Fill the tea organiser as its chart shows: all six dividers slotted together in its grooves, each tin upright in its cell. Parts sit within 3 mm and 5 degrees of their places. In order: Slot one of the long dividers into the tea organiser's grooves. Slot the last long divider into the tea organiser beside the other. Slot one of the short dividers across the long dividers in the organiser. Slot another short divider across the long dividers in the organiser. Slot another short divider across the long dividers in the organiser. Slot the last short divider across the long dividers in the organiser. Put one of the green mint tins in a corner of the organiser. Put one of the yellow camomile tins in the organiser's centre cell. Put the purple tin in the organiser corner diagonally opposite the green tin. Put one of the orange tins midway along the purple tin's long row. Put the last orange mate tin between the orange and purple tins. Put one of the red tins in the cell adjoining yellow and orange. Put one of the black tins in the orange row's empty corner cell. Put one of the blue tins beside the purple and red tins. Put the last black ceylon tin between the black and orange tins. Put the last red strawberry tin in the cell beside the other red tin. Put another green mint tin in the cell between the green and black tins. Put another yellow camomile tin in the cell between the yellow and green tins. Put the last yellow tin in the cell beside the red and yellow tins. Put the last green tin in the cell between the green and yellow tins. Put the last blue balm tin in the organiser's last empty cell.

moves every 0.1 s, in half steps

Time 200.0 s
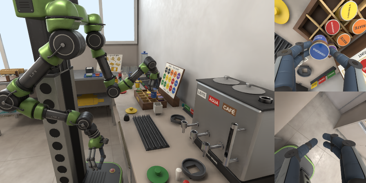C519 R452652405513578439449452429012t500485646i512514647m488514647e356568422 L535604557498600499563501578040t500528645i512472646m488471647e455599538

L498570500
L498572500
L498564500
L498554500
L498538500
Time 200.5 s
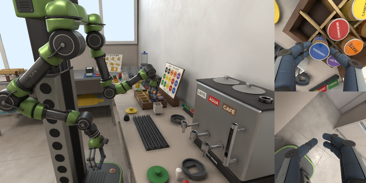C519 R452652405513578439449452429012t500485646i512514647m488514647e356568422 L535619557498600499563502578040t500528645i512472646m488471647e448600538

L498526500
hold
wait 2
L500504500t500489498i500510498m500511498
Lt500496499i500503499m500504499
Lt500501500i500499500m500499500
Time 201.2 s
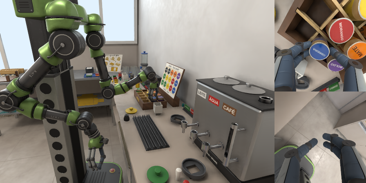C519 R452652405513578439449452429012t500485646i512514647m488514647e356568422 L535622557499600499563502578041t500529645i512471646m488470647e446601538

L500502500t500502500i500498500m500498500
L500500502t500503500i500497500m500497500
L500496502t500504500i500496500m500496500
L498492500t500509500i500491500m500492500
L498488500t500508500i500493500m500494500
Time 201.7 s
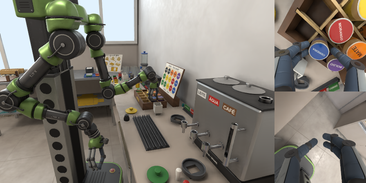C519 R452652405513578439449452429012t500485646i512514647m488514647e356568422 L535622557498600499563502578055t500536645i512464647m488463647e446601538

L498484500
L500476500
L500460500
L500444500
L500444500
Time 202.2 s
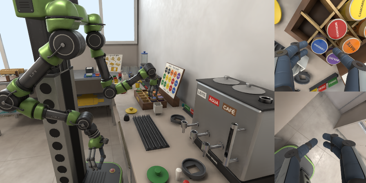C519 R452652405513578439449452429012t500485646i512514647m488514647e356568422 L535614557498600499563502578061t500540645i512462646m488461647e449600538

L498454500
L498472500
L500486500
hold
hold
hold
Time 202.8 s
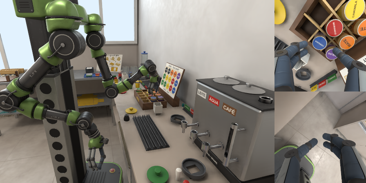C519 R452652405513578439449452429012t500485646i512514647m488514647e356568422 L535609557498600499563502578061t500540645i512462646m488461647e452599538

hold
hold
L498500498
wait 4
B499504501
B497512504
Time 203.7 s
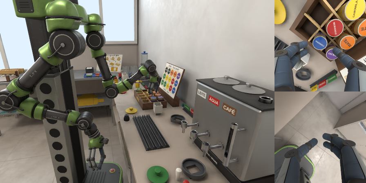C519 R452653405513578439449452428012t500485646i512514647m488514647e356568422 L535609557498600499563502578061t500540645i512462646m488461647e452599539

B494521507
B492530510
B489538512
B487545514
B486550516
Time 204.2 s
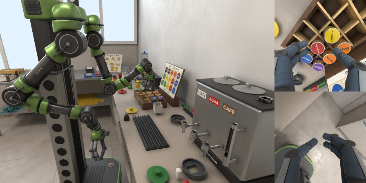C519 R450653424515578439452452427012t500485646i512514647m488514647e354568437 L527610580498600499560502580061t500540645i512462646m488461647e445599558

B484555518
B483560520
B482563521
B481565522
B480567522
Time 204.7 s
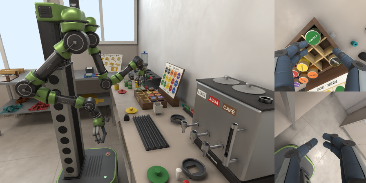C519 R445653461519578441457452423012t500485646i512514647m488514647e348568466 L510610621498600499554502584061t500540645i512462646m488461647e429599593

B481567522
B481565521
B482563520
B483560519
B484555518
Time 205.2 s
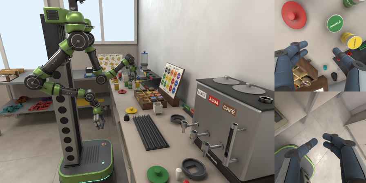C519 R436652499524578442464452420012t500485646i512514647m488514647e339568497 L488610664499600498547502588061t500540645i512462646m488461647e410599630

B486549516
B488543514
B490536512
B492528510
B495520507
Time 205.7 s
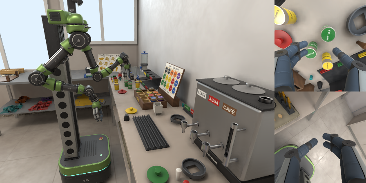C519 R429652523527578443468452418012t500485646i512514647m488514647e332568515 L472610690499600498542502591061t500540645i512462646m488461647e397599651

L501498496 B497511504
hold
hold
B500500500
E513496
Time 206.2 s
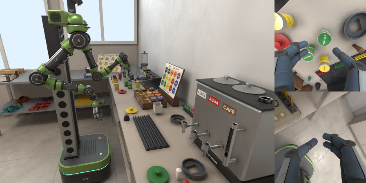C519 R428653525527578444468452418012t500485646i512514647m488514647e331568518 L470609693499600499542502591061t500540645i512462646m488461647e395599654

E536489
E558483
E562482
E546487
hold
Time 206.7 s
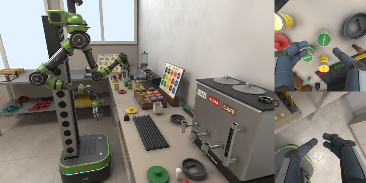C519 R428652525528578444468452418012t500485646i512514647m488514647e331568518 L470609694499600498541502591061t500540645i512462646m488461647e395599654

hold
hold
hold
hold
hold
L498500516
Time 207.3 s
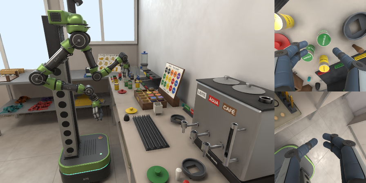C519 R428652525528578444468452418012t500485646i512514647m488514647e331568518 L470609694499600498541502591061t500540645i512462646m488461647e395599654

L495500536
L497498566500496500500
L500498588501494498500
L507498609501492498500
L514500619501490498500
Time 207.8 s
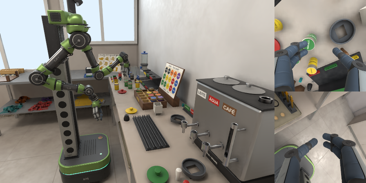C519 R428652525528578444468452418012t500485646i512514647m488514647e331568518 L470609710499600498538502592061t500540645i512462646m488461647e398598659

L520498624501488498500
L523498624503486500500
L526498624503486500500
L526498624503486500500
L526498624501486498500
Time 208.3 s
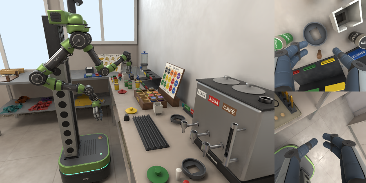C519 R428652525528578444468452418012t500485646i512514647m488514647e331568518 L476610738499600499529502596061t500540645i512462646m488461647e409592673

L526498624501486498500
L527498622503486500500
L527498619504486498500
L525500612504488498500
L520506601504488498500
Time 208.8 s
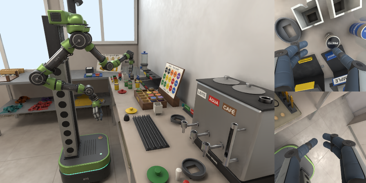C519 R428652525528578444468452418012t500485646i512514647m488514647e331568518 L482610764500600499519501598061t500540645i512462646m488461647e418580689

L515516572
L509524545
L505520516501498498500
hold
hold
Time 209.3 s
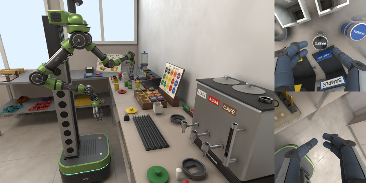C519 R428652525528578444468452418012t500485646i512514647m488514647e331568518 L484614772500600500516500599061t500540645i512462646m488461647e421574695

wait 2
L498498499
L497504500
L496514502
L496528502
L497538500
